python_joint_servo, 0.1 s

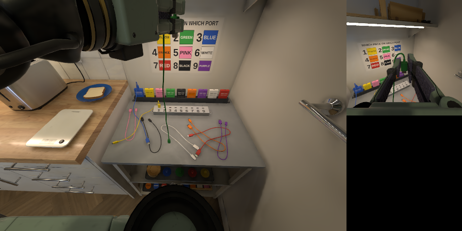R joints -94 93 16 133 -110 -59 145, 518 8 509, 86 -50 -8, -50 -87 2, 16. Torso joints 596. Base. Head 1 45. Camera 238 1 529, 71 1 -70, 1 -100 0
arm.servo_j([-1.641, 1.619, 0.280, 2.323, -1.918, -1.035, 2.531])
arm.gripper.move(0.016)
torso.move(0.596)
base.move(0.000, 0.000, 0.000)
head.move(0.010, 0.778)

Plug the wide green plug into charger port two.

arm.gripper.move(0.000)
head.move(0.008, 0.778)
